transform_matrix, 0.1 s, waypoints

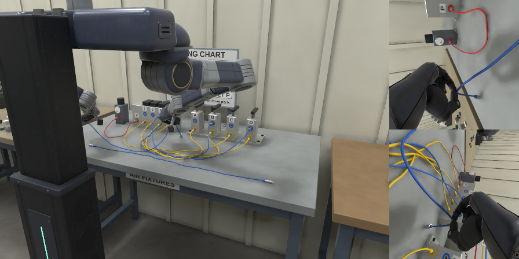R 587 51 950, 76 0 -65, 0 100 0, 0, tips 18 38 106, 20 52 108, 6 45 63, -10 43 56, -22 42 51. L 447 469 948, 1 76 -65, -100 2 0, 0, tips 17 -39 107, 19 -51 108, 7 -45 63, -11 -43 56, -22 -41 51. Base. Camera -538 -563 1366, 86 39 -33, 41 -91 0
right matrix: -0.646 -0.004 0.764 0.587 -0.002 1.000 0.003 0.051 -0.764 0.000 -0.646 0.950; gripper: 0.000; thumb: 0.018 0.038 0.106; index: 0.020 0.052 0.108; middle: 0.006 0.045 0.063; ring: -0.010 0.043 0.056; little: -0.022 0.042 0.051
left matrix: -0.010 -1.000 0.013 0.447 -0.645 0.016 0.764 0.469 -0.764 -0.001 -0.645 0.948; gripper: 0.000; thumb: 0.017 -0.039 0.107; index: 0.019 -0.051 0.108; middle: 0.007 -0.045 0.063; ring: -0.011 -0.043 0.056; little: -0.022 -0.041 0.051
base: 0.000 0.000 0.000

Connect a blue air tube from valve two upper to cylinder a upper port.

right matrix: -0.642 -0.005 0.767 0.556 -0.003 1.000 0.005 0.051 -0.767 0.001 -0.642 0.929; gripper: 0.001; thumb: 0.018 0.048 0.101; index: 0.021 0.041 0.101; middle: 0.006 0.045 0.062; little: -0.021 0.042 0.051
left matrix: 0.001 -1.000 -0.001 0.446 -0.639 -0.001 0.769 0.437 -0.769 0.000 -0.639 0.926; thumb: 0.018 -0.044 0.104; index: 0.020 -0.046 0.105; middle: 0.007 -0.045 0.064; little: -0.021 -0.041 0.052
